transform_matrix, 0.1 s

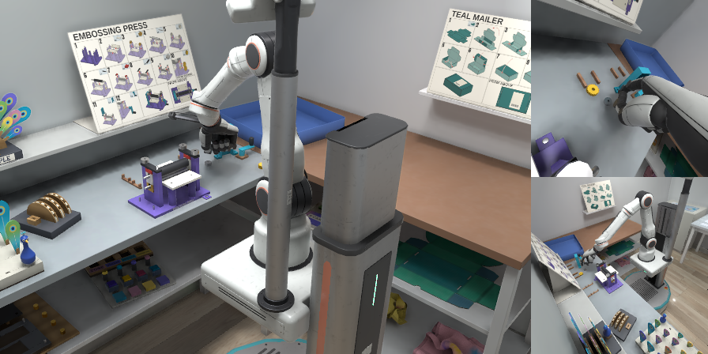R 551 -205 43, 0 0 -100, 49 -87 0, 0, tips 46 111 134, 41 155 173, 8 57 91, -14 54 84, -31 53 77. Base. Camera -752 971 889, 60 -66 -46, -73 -68 2
matrix: 0.871 0.492 0.003 0.551 0.492 -0.871 -0.002 -0.205 0.002 0.003 -1.000 0.043; gripper: 0.000; thumb: 0.046 0.111 0.134; index: 0.041 0.155 0.173; middle: 0.008 0.057 0.091; ring: -0.014 0.054 0.084; little: -0.031 0.053 0.077
base: 0.000 0.000 0.000

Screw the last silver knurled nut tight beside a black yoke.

matrix: 0.871 0.491 0.004 0.551 0.491 -0.871 -0.006 -0.219 0.000 0.007 -1.000 0.043; index: 0.041 0.156 0.173; little: -0.031 0.053 0.078
